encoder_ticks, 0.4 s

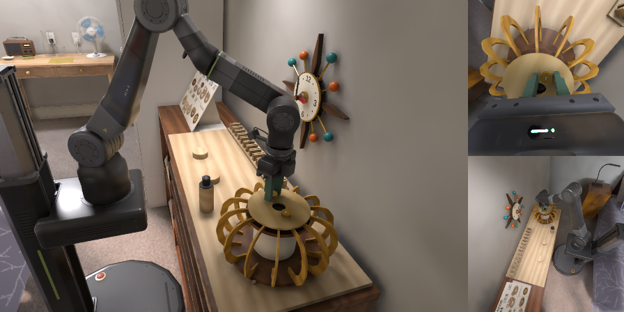R joints 26 39 79 0 63 -147, 508 -286 179, 0 0 -100, 85 52 0, 32. Torso joints 469. Base. Camera 196 -855 655, 28 82 -49, 95 -31 4
2338,2491,2944,2048,2759,375,32,469,0,0,2048

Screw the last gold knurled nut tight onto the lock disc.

2338,2491,2943,2048,2761,380,0,469,0,0,2048
